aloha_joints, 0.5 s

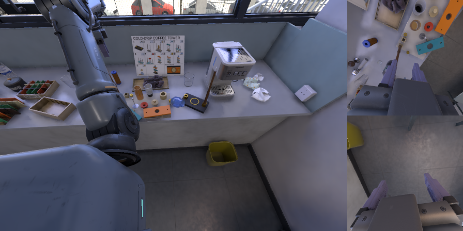R joints 17 0 3 83 -5 -100 3, 530 -256 947, 0 0 -100, 0 -100 0, 94. L joints 22 133 -97 53 -55 70 44, -116 837 1363, 1 -1 -100, 20 -98 1, 40. Torso joints 594. Base. Head 81 55. Camera 172 71 1717, 9 57 -82, 99 -16 0
[0.379, 2.315, -1.690, 0.930, -0.956, 1.222, 0.761, 0.43, 0.298, -0.004, 0.049, 1.452, -0.095, -1.751, 0.048, 1.00, 0.594, 0.000, 0.000, 0.000, 1.409, 0.959]

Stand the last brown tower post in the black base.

[0.474, 2.206, -1.923, 0.737, -0.821, 1.323, 0.705, 0.43, 0.299, -0.004, 0.047, 1.451, -0.094, -1.750, 0.049, 1.00, 0.594, 0.000, 0.000, 0.000, 1.407, 0.959]
